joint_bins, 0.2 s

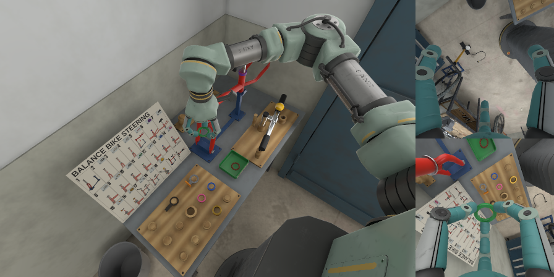R joints 97 49 -97 103 -119 105 85, 496 -263 363, 0 1 -100, -43 90 1, 32, tips 0 -23 146, 21 13 146, -21 12 146. L joints 135 58 -106 102 -114 137 -98, 408 350 594, 0 0 -100, 0 -100 0, 142, tips 0 82 147, 71 -41 147, -71 -41 147. Torso joints 481. Base. Camera 246 47 897, 34 -45 -82, -82 -57 -3

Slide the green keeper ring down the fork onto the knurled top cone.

140 129 123 102 132 137 96 30 128 128 128 128 128 128 128 128 128 128 128 128 128 128 128 128 255 128 128 128 128 128 128 128 128 128 128 128 128 128
